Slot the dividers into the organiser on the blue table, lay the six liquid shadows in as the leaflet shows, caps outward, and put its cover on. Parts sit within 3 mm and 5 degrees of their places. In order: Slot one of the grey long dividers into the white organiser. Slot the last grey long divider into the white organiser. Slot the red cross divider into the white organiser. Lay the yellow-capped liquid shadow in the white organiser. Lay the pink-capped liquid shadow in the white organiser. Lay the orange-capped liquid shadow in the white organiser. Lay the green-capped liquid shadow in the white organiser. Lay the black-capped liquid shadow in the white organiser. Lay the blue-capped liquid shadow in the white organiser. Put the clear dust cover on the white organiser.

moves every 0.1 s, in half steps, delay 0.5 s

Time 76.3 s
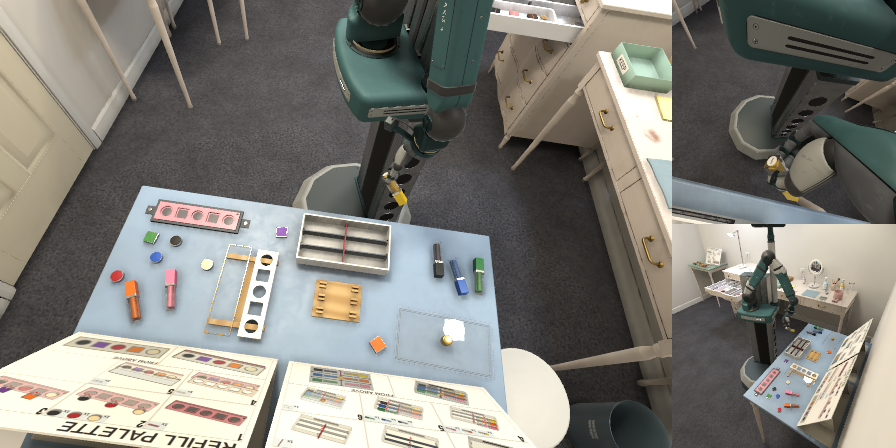C562 R550672377464588468536545582016t516531624i521561625m505563625e549538411

hold
hold
R485498481507496499500
R471496459517492497500
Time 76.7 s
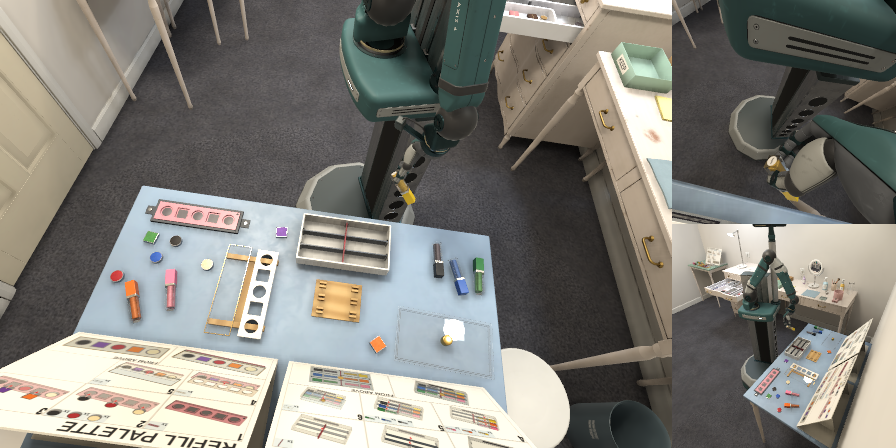C562 R554672378464588468536544582016t516531624i521561625m505563625e553538412

R457496438527486496500
R453496429531484491500
R451494428530484488500t501510498i500493499m500495498
R454494432529484488500t501511497i500493498
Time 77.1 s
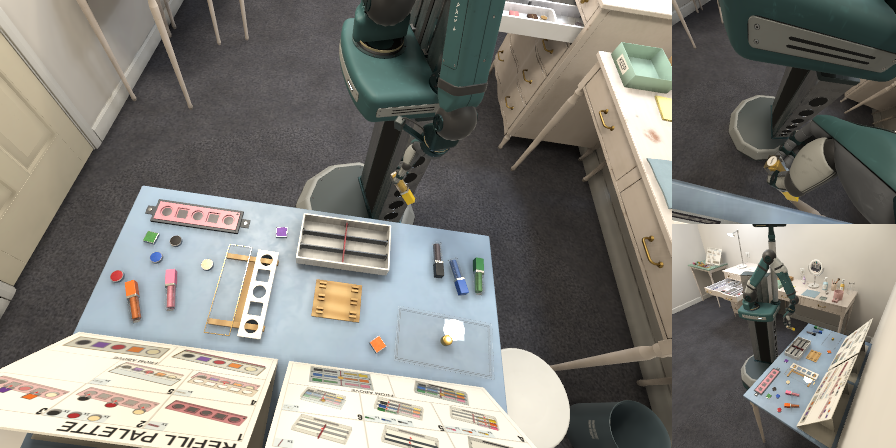C562 R554672378464588468536544582016t516531624i521561625m505563625e553538412

R461496440525486486500
R466498447521486486500
R474498458517490488500
R482498469512492490500t500510498
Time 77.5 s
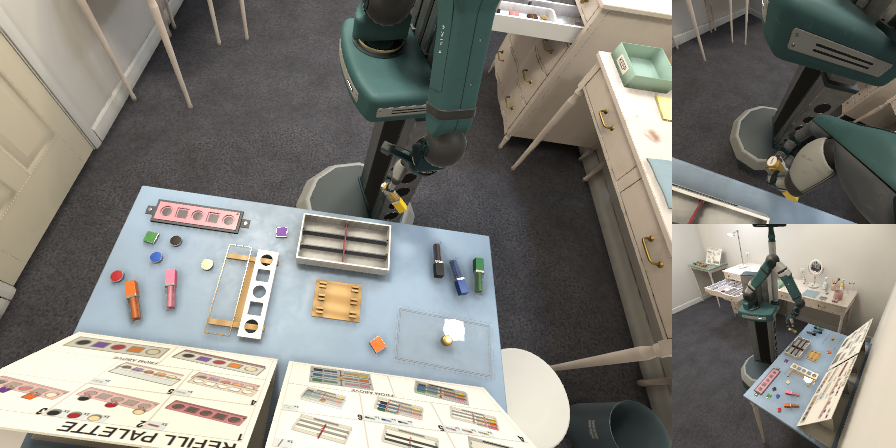C562 R546672367470593480529529591016t516531624i521561625m505563625e548544402

R493498483t500509498i500494498m500496498
Rt500508498i500495499
Rt500509498
Ri499495499
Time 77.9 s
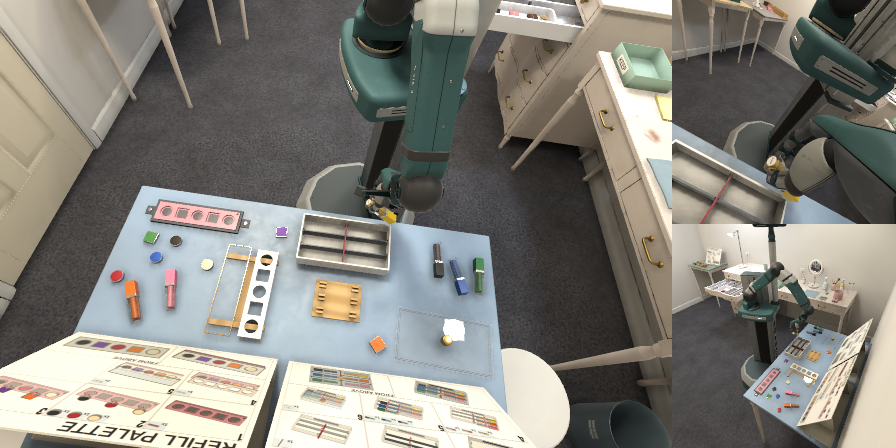C562 R537671357480598494523510597016t516531625i522561626m504563625e542554391

hold
B506500503
B512500507
B513500508
